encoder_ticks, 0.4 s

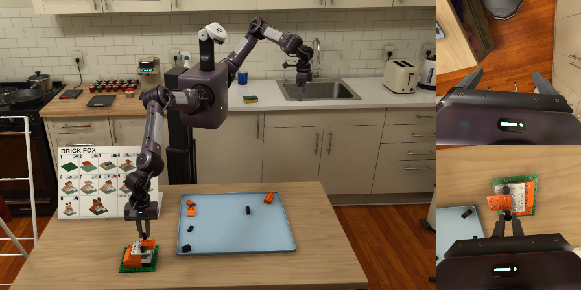R joints 24 116 -86 63 -40 46 -49, 78 -793 104, 0 0 -100, -94 -33 0, 14. L joints 147 15 -131 88 -74 55 150, 498 118 354, 0 0 -100, 0 100 0, 110. Torso joints 754. Base. Camera 674 -1755 993, -28 85 -44, 95 30 -2
2316,3373,1067,2768,1589,2573,1491,14,3725,2221,558,3047,1204,2674,3751,110,754,0,0,2048

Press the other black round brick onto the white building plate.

2320,3370,1062,2767,1593,2570,1493,0,3725,2221,559,3047,1203,2674,3752,110,754,0,0,2048
